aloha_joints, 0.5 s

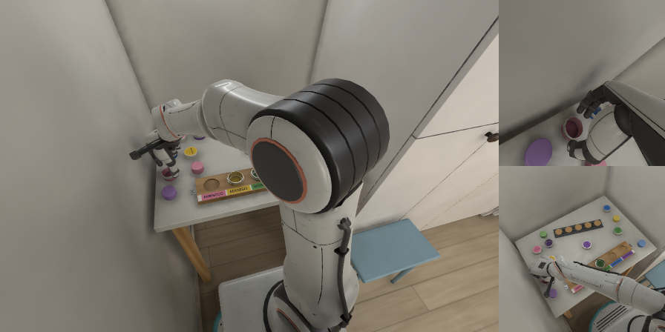R joints -27 9 112 -2 27 -13, 581 292 53, -1 0 -100, 87 49 -1, 64, tips 21 24 176, 34 109 178, 9 109 178, -14 57 93, -30 56 84. Torso joints 417. Camera 17 138 622, 65 -17 -74, -25 -97 0
[-0.463, 0.155, 1.949, -0.036, 0.468, -0.234, 0.47, 0.021, 0.024, 0.176, 0.034, 0.109, 0.178, 0.009, 0.109, 0.178, -0.014, 0.057, 0.093, -0.030, 0.056, 0.084, 0.417]

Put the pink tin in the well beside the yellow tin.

[-0.466, 0.189, 1.969, -0.013, 0.406, -0.223, 0.27, 0.022, 0.036, 0.176, 0.033, 0.100, 0.177, 0.009, 0.102, 0.177, -0.014, 0.057, 0.090, -0.030, 0.056, 0.081, 0.417]
